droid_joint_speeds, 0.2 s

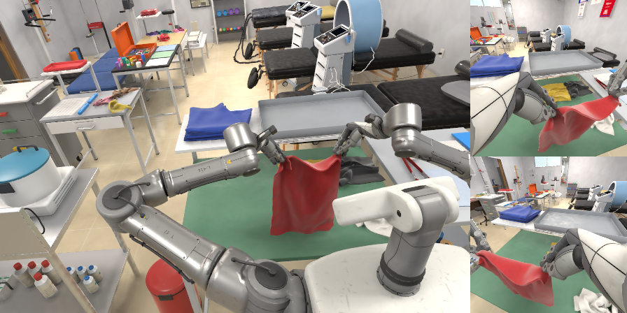R joints 63 53 -29 134 66 -87 95, 573 -80 432, 0 57 -82, 100 -1 0, 0, tips 18 47 134, 26 52 135, 9 57 137, -11 51 132. L joints 84 78 -62 135 73 -55 99, 574 114 432, -1 -57 -82, -100 1 0, 0, tips 17 -43 135, 27 -55 136, 4 -52 134, -11 -51 132. Torso joints 702. Base. Camera -245 255 1028, 82 1 -57, -6 -99 -10

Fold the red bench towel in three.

[0.02, 0.03, 0.04, 0.14, 0.18, -0.11, 0.18, 1.00, 0.000, 0.000, 0.000, 0.000, 0.000, 0.000, 0.000, 0.000, 0.000, 0.000, 0.000, 0.000, 0.02, 0.11, 0.05, 0.14, 0.20, -0.04, 0.05, 1.00, 0.000, 0.000, 0.000, 0.000, 0.000, 0.000, 0.000, 0.000, 0.000, 0.000, 0.000, 0.000, 0.000, 0.000, 0.000, 0.00]
